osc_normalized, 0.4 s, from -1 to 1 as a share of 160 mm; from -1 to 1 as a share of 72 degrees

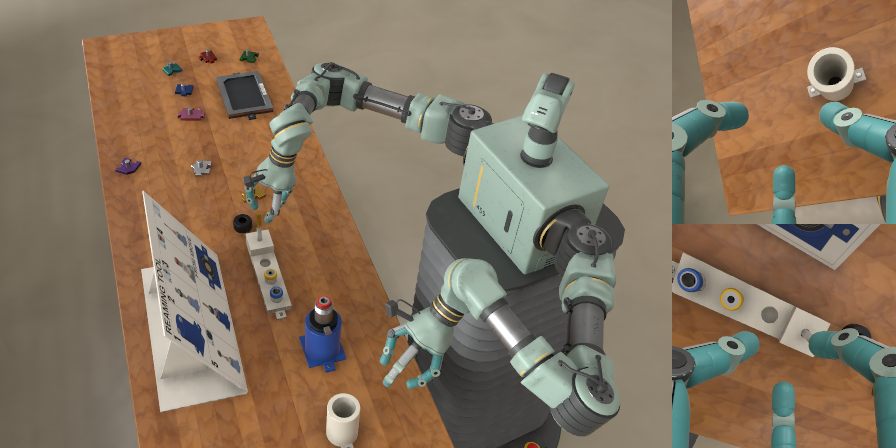R 525 -313 192, 27 -2 -96, -22 -97 -4, 42, tips 0 -29 147, 25 14 146, -25 14 147. L 493 253 249, 60 5 -80, 1 -100 -6, 58, tips 0 37 147, 32 -19 147, -32 -18 147. Base. Camera 1001 939 1510, -33 -62 -71, -90 44 3

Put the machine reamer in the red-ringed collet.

[0.012, -0.235, -0.094, 0.022, 0.156, -0.040, 0.41, 0.000, 0.000, 0.000, 0.000, 0.000, 0.000, 0.000, 0.000, 0.000, 0.000, 0.000, 0.000, 0.000, 0.000, 0.000, 0.19, 0.000, 0.000, 0.000, 0.000, 0.000, 0.000, 0.000, 0.000, 0.000, 0.000, 0.000, 0.000]
